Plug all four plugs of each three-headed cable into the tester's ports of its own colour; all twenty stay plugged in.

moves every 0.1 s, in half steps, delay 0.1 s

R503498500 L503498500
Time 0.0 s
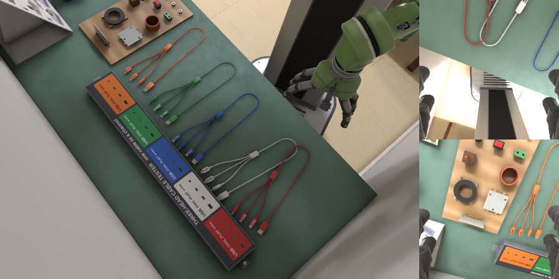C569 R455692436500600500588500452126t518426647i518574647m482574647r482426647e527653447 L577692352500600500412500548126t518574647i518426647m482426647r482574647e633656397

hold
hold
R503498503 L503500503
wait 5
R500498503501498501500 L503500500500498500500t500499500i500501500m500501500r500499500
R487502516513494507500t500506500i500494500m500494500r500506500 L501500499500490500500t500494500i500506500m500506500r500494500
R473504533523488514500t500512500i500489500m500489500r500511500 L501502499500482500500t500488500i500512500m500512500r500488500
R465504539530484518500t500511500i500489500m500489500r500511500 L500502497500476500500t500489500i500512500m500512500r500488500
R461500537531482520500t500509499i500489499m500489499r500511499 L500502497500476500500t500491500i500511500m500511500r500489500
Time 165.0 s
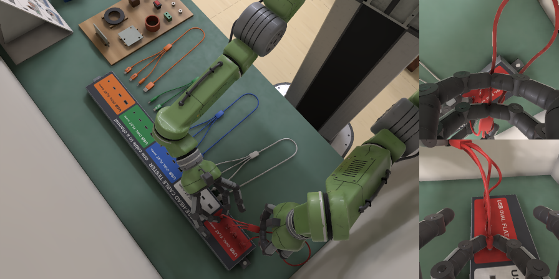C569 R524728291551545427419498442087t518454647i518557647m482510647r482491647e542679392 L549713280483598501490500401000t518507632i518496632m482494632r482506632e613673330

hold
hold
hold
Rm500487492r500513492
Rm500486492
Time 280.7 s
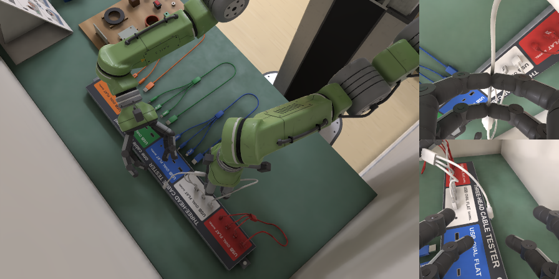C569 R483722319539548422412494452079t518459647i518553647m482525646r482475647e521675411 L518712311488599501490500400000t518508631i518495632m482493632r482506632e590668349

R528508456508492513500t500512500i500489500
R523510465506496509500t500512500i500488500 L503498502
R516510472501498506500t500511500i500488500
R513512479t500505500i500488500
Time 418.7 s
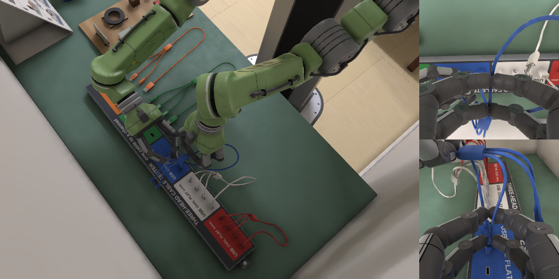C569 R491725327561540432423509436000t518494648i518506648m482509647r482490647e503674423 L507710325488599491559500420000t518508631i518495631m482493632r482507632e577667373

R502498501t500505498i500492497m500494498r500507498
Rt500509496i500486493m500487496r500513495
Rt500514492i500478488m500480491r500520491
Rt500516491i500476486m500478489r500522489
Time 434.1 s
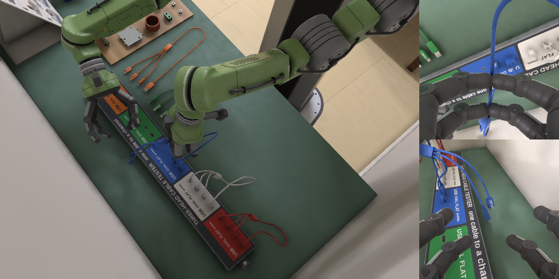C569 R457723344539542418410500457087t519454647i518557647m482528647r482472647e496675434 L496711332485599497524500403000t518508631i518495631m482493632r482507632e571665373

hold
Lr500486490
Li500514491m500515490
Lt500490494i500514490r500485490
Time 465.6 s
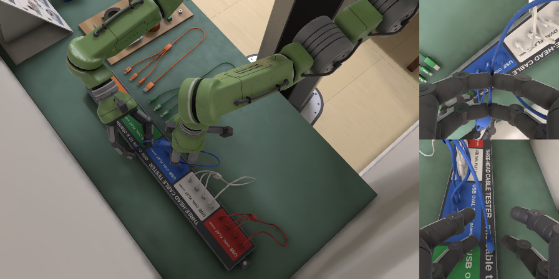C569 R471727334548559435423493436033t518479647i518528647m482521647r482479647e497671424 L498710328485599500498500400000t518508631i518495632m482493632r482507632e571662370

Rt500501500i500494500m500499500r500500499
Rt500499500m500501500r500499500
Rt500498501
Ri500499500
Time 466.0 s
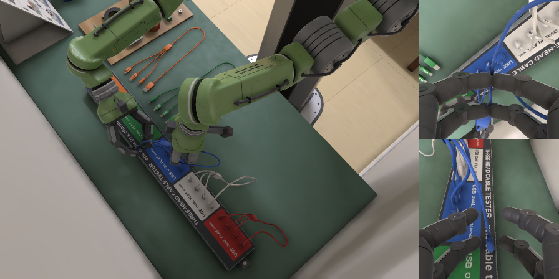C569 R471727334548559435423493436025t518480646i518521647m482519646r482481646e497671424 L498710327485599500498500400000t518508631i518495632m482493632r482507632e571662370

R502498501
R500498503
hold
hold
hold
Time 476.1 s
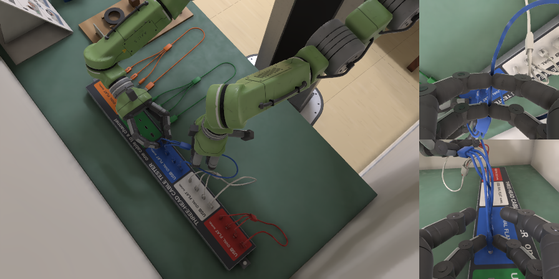C569 R483727339561528426423502436025t518480647i518520647m482510648r482489648e499676429 L509713327485599501497500400000t518509631i518495632m482493632r482507632e579667372

Rm500491496r500508495
Rm500489495r500510495
Rm500487495r500513495
hold
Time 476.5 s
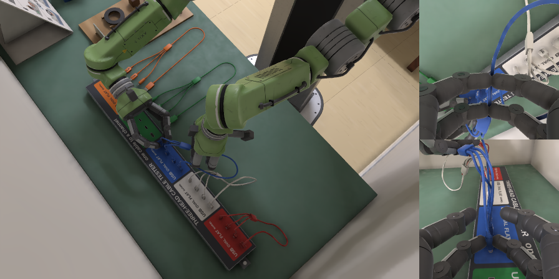C569 R483728339561528426423502436025t518480647i518520647m482510647r482489646e499676429 L509713327485599501497500400000t518509631i518495632m482493632r482507632e579667372

R502500501m500504500r500496500
Rm500507500r500492500
Rm500509499r500490499
Rr500494499
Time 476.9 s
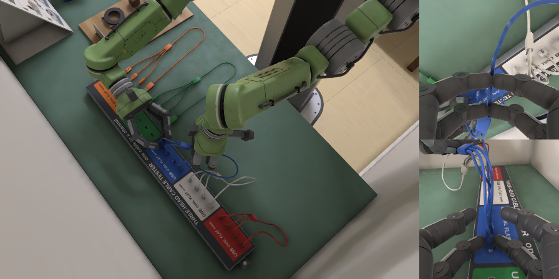C569 R483728339562528426423503436025t518480647i518520647m482514647r482486646e499676429 L509713327485599501497500400000t518509631i518495632m482493632r482507632e579667372

Rm500501500r500500501
Rm500497500r500503501
Rr500504501
hold
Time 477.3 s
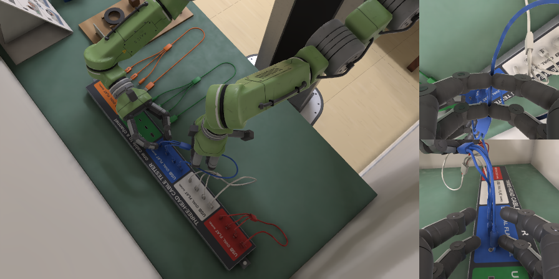C569 R483728339561528426423502436025t518480647i518520647m482516646r482483647e499676429 L509713327485599501498500400000t518509631i518495632m482493632r482507632e579667372

hold
hold
hold
hold
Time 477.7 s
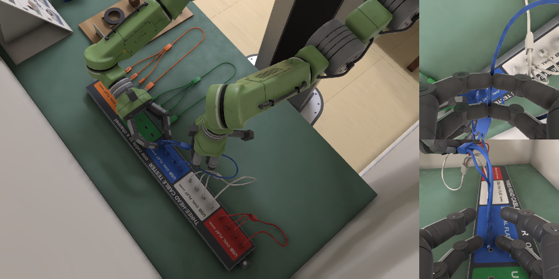C569 R483728339561528426423502436025t518480647i518520647m482515646r482485647e499676429 L509713327485599501498500400000t518509631i518495632m482493632r482507632e579667372

hold
hold
R503494500
R502492497
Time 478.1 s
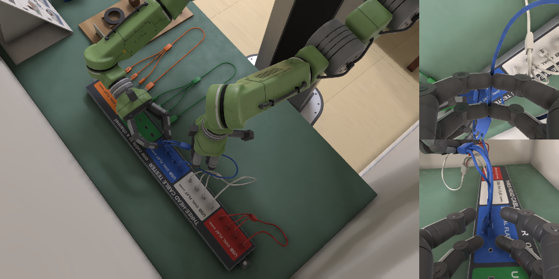C569 R483728339561528426423502436025t518480647i518520647m482515646r482485647e499676429 L509713327485599501498500400000t518509631i518495632m482493632r482507632e579667372

hold
hold
hold
R481494523m500506500r500494500
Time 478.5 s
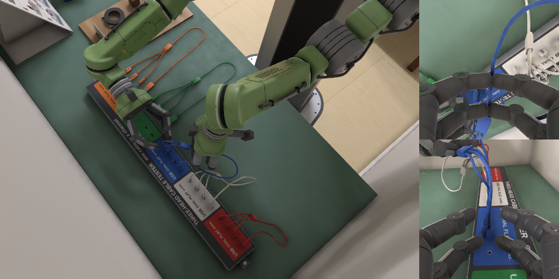C569 R483727338561528426423502436025t518480647i518520647m482515646r482485647e499676429 L509713327485599501498500400000t518509631i518495632m482493632r482507632e579667372

R458490544 L500498503500502500500
R438484547503506502500 L495492511500512500500
R434484536506512505500 L483484517500522500500
R443486517508518509500 L466480512
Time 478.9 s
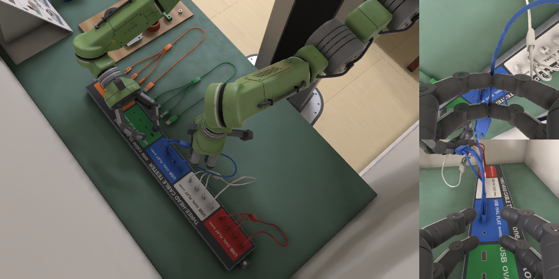C569 R472725346558531425420502440025t518480647i518520647m482520646r482480647e495674432 L508712329485599502490501401000t518509631i518495632m482493632r482507632e578666372

R458490504510522510500 L455482504
R466492495512526511500 L455490494499490502500
R473492493512526511500 L467496488499480502500
R485492497508516509500 L483498493499482502500t500491494i500513491m500514491r500486491
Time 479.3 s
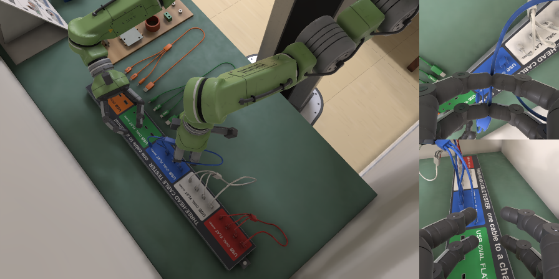C569 R463724346542541419411501454025t518480647i518520647m482520646r482480647e500676436 L499710328486599501494500400000t518509631i518495632m482493632r482507632e571662370

Lt500492495i500512492m500512492r500488492
R502498501 L502498501
hold
hold
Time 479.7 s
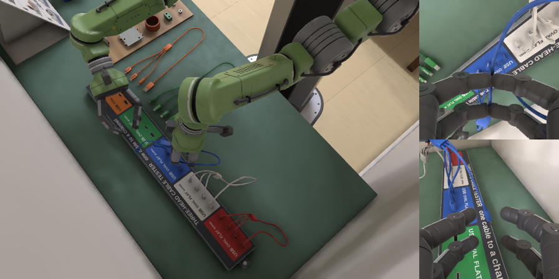C569 R462723345539543419410500456025t518480647i518520647m482521646r482480647e501676436 L498710328485599500498500400000t518509631i518495632m482493632r482507632e571662370

R503498500
hold
hold
hold
hold
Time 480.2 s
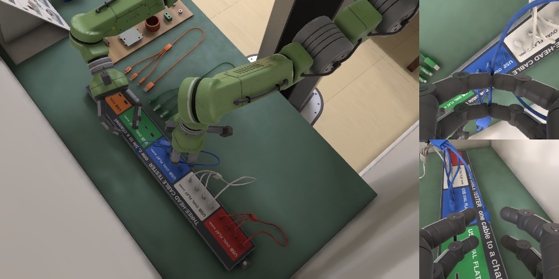C569 R462723345539543419410500456025t518480647i518520647m482521646r482480647e501676436 L498710328485599500497500400000t518509631i518495632m482493632r482507632e571662370

R511498488501492508500
R519498474503484517500
R525498466505478521500 L503498500
R526500465505478521500
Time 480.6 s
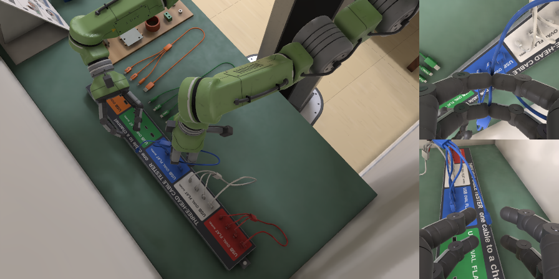C569 R464724342542546422414494450025t518480647i518520647m482520646r482480647e500675433 L498710328485599500497500400000t518509631i518495632m482493632r482507632e571662370

R526504465506480519500 L503498500502500501500
R525508466505482516500
R522512469502488511500
R519514477501494506500
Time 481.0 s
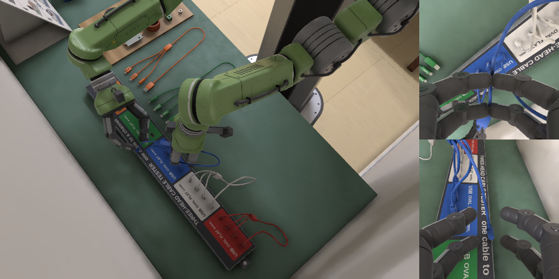C569 R469725335546554430423485438025t518480647i518520647m482521646r482480647e498672426 L498710327485599501497500400000t518509631i518495632m482493632r482507632e571662369

R514508488500498503500
hold
R502498501
hold
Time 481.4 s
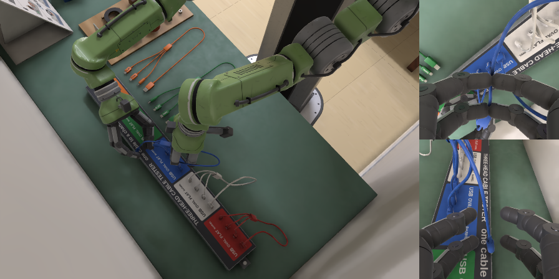C569 R471727332546555431424484437025t518480647i518520647m482521646r482480647e499672425 L498710328485599501497500400000t518509631i518495632m482493632r482507632e571662369

hold
R499496502
R498496503
hold
hold
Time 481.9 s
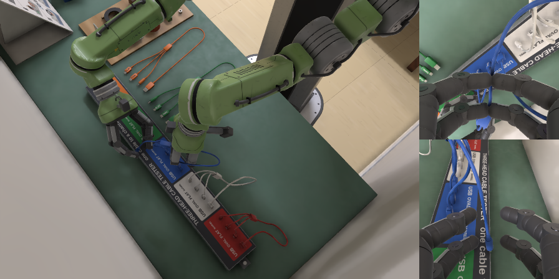C569 R470727333546555431424484437025t518480647i518520647m482521646r482480647e498672425 L498710327485599501497500400000t518509631i518495632m482493632r482507632e571662369

hold
Rm500487500r500512500
hold
Rm500489500r500511500
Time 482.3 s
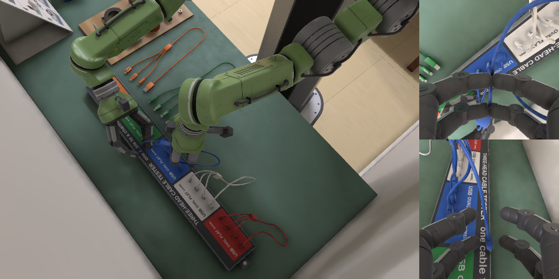C569 R470727333546555431424484437025t518480647i518520647m482513647r482487647e498672425 L498710327485599501497500400000t518509631i518495632m482493632r482507632e571662369

hold
Rm500495499r500506499
Rm500492499r500509498
Rm500490497r500512496
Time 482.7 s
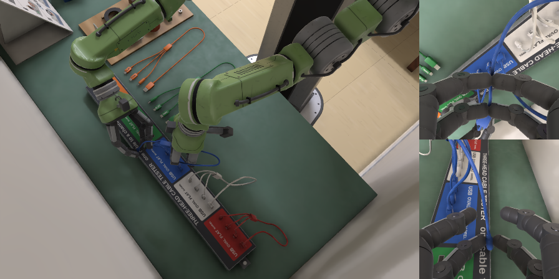C569 R470727333546555431424484437025t518480647i518520647m482511648r482489648e498672425 L498710327485599501497500400000t518509631i518495632m482493632r482507632e571662369

Rm500487496r500514494
Rm500486494r500515493
Rm500484492r500516491
hold
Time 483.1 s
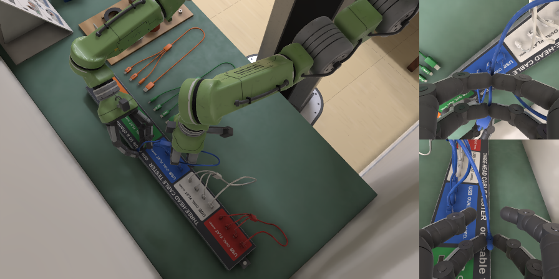C569 R470727333546555431424484437025t518480647i518520647m482510648r482491648e498672425 L498710327485599501497500400000t518509631i518495632m482493632r482507632e571662369

hold
hold
hold
hold
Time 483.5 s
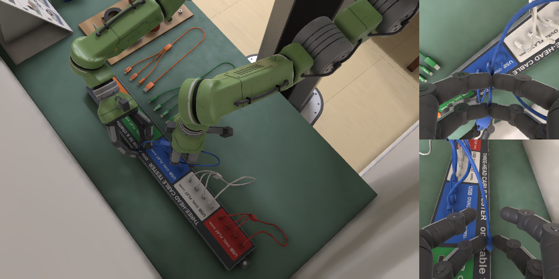C569 R470727333546555431424484437025t518480647i518520647m482510647r482490647e498672425 L498710327485599501497500400000t518509631i518495632m482493632r482507632e571662369

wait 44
R503496502498500499500 L504498501
R512488507497500488500 L518502503
R526482512492500477500 L531506505
R547484520490500470500 L538510506
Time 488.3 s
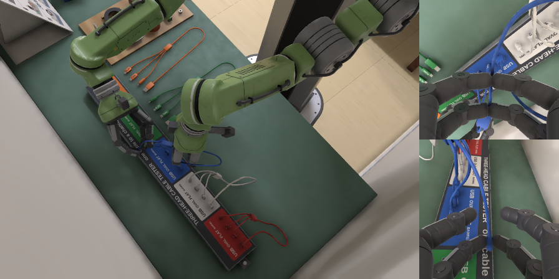C569 R472725334550550429423489437025t518480647i518520647m482510647r482490647e498672426 L500710328485599501498500400000t518509631i518495632m482493632r482507632e573664370

R561494525490500470500 L538510506
R555506523492500474500 L539510504
R540512517494500481500 L535508503i500511493
R521508508495500489500 L523506502r500489493
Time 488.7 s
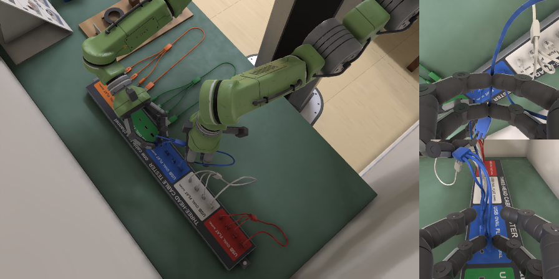C569 R483725338558536427422499438025t518480647i518520647m482510647r482490647e503677430 L508712329484599501497500400000t518509631i518495632m482493632r482507632e579667373

hold
R503500502
hold
hold
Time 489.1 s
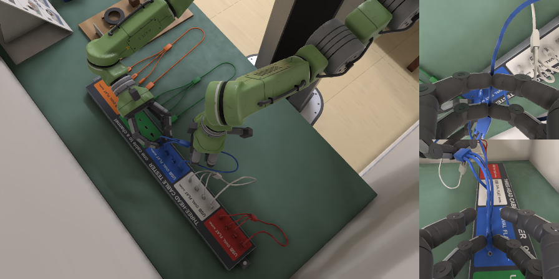C569 R484726338558534426422500438025t518480647i518520647m482510647r482490647e503677431 L509713329485599501497500400000t518509631i518495632m482493632r482507632e580668373

hold
hold
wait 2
R502500501
R500502500
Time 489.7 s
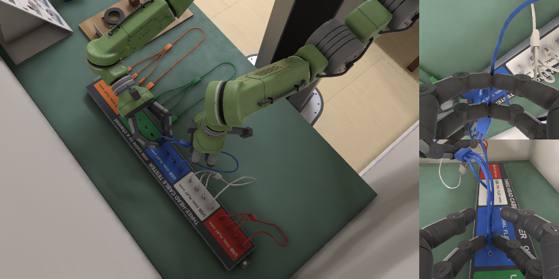C569 R484726338559534426422500438025t518480647i518520647m482510647r482490647e503677431 L509713329485599501497500400000t518509631i518495632m482493632r482507632e579668373

hold
R502500501
R502500501
R502502501
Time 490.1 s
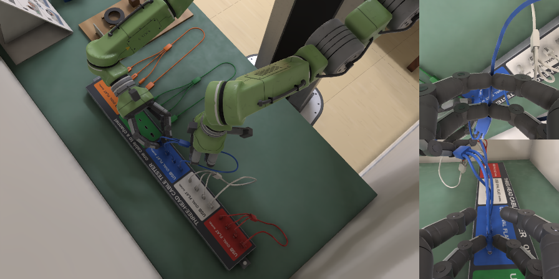C569 R484727338559534426422500438025t518480647i518520647m482510647r482490647e503677431 L509713329485599501497500400000t518509631i518495632m482493632r482507632e579668373

R502502501
R502502501
R502504501
hold
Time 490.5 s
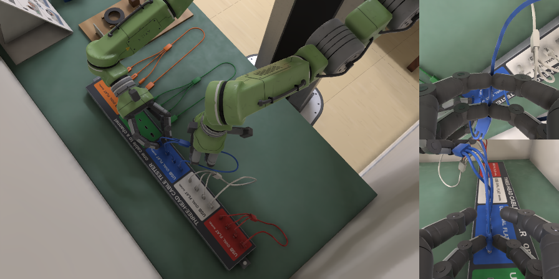C569 R483727338559534426422500438025t518480647i518520647m482510647r482490647e502677430 L509713329485599501497500400000t518509631i518495632m482493632r482507632e579668373

hold
R504502501
hold
hold
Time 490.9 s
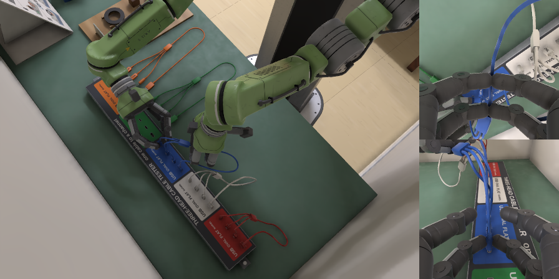C569 R484727338558534426422500438025t518480647i518520647m482510647r482490647e502677430 L509713329485599501497500400000t518509631i518495632m482493632r482507632e579668373

Rt500509500i500491500m500498499r500503500
Rm500496499r500504500
Rm500494498r500506500
Rm500492497r500509498
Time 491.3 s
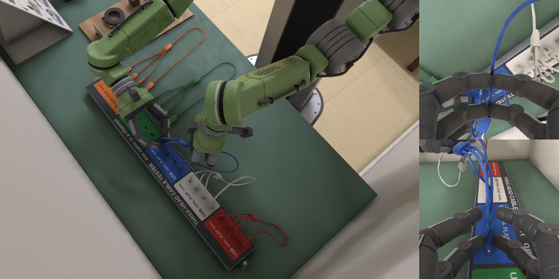C569 R484727338558534426422500438009t518488647i518513647m482511648r482489648e502677430 L509713329485599501497500400000t518509631i518495632m482493632r482507632e579668373

Rm500489495r500511496
Rm500487494r500513493
Rm500485493r500514492
hold
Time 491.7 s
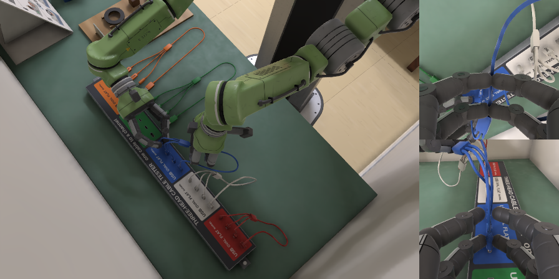C569 R484727338558534426422500438007t518488647i518511647m482510647r482490648e502677430 L509713329485599501497500400000t518509631i518495632m482493632r482507632e579668373

Rm500498500r500502499
Rm500497500r500504499
Rm500495499r500507498
Rm500492498r500510497
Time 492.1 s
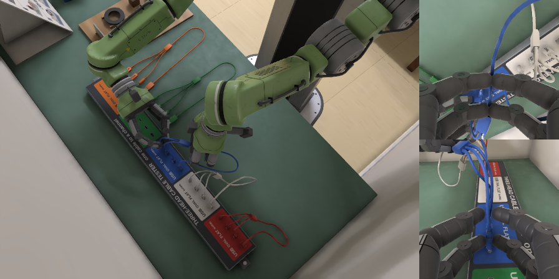C569 R484728338558534426422500438007t518489647i518511647m482511648r482489648e502677430 L509713329485599501497500400000t518509631i518495632m482493632r482507632e579668373

Rt500503500i500497500m500497499r500502499
Rt500505500i500495500r500502499
Rt500505500i500495500
Rt500505500i500495500
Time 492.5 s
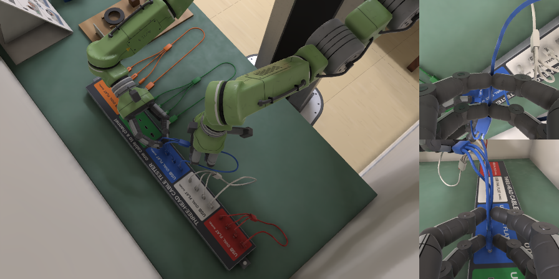C569 R484728338558534426422500438000t518493647i518508647m482511648r482489648e502677430 L509713329485599501497500400000t518509631i518495632m482493632r482507632e579668373

Rt500511494i500484491m500479490r500521490
Rt500526483i500463473m500458471r500541472
Rt500538468i500450450m500445447r500554448
Rt500540465i500449444m500443439r500556441
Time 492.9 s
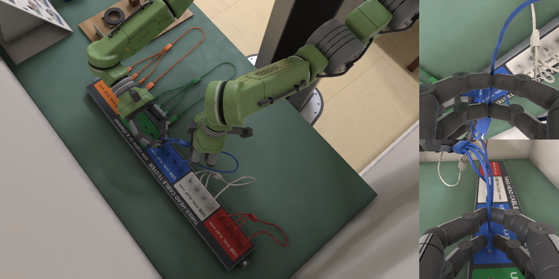C569 R484728338559534426422500438000t518496645i518505645m482509647r482491647e502677430 L509713329485599501497500400000t518509631i518495632m482493632r482507632e579668373

hold
Ri500449445m500444440r500555442
Rt500538467
R503502502
R503506502
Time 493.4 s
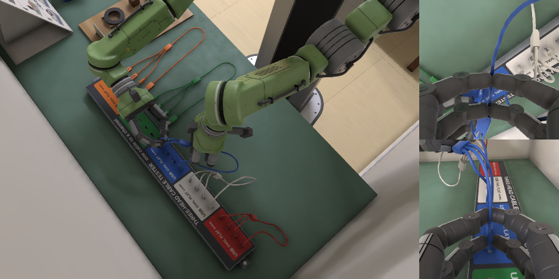C569 R484728338558534426422500438000t518497644i518505645m482509647r482492646e502677430 L509713329485599501497500400000t518509631i518495632m482493632r482507632e580668373

R505510504
R505512504
R505516504
R505516504r500555443
